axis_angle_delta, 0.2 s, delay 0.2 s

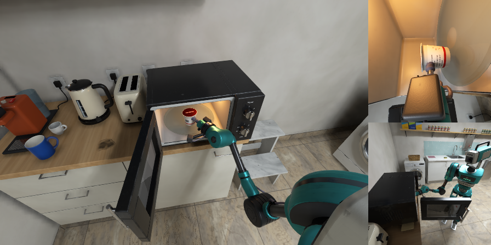R 553 -407 977, 93 -35 -11, -19 -21 -96, 0. Camera 215 81 1492, 47 -57 -67, -80 -59 -5

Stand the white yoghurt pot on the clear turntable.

position: 4.2 -4.1 -1.5; rotation: 0.08 -0.04 -1.00 4.7
